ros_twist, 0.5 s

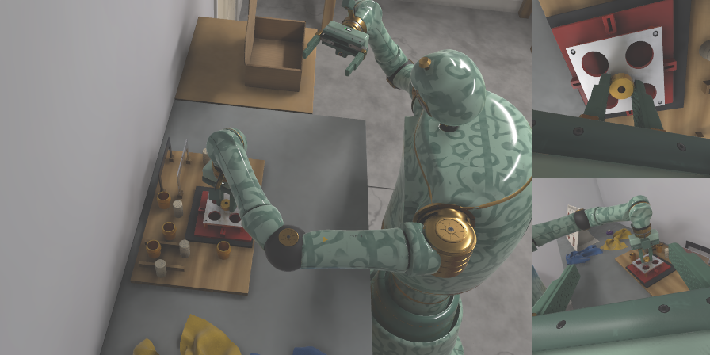R 371 -235 326, 39 91 -12, 92 -39 -1, 110. L 565 62 73, 0 0 -100, 94 -35 0, 27. Camera 392 960 1234, 6 -65 -75, -99 -15 6

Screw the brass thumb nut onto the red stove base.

right_twist: {linear: {x: 0.000, y: 0.000, z: 0.000}, angular: {x: 0.00, y: 0.00, z: 0.00}}
right_gripper: {position: 0.110}
left_twist: {linear: {x: -0.001, y: 0.002, z: 0.001}, angular: {x: -0.01, y: 0.00, z: -1.93}}
left_gripper: {position: 0.000}
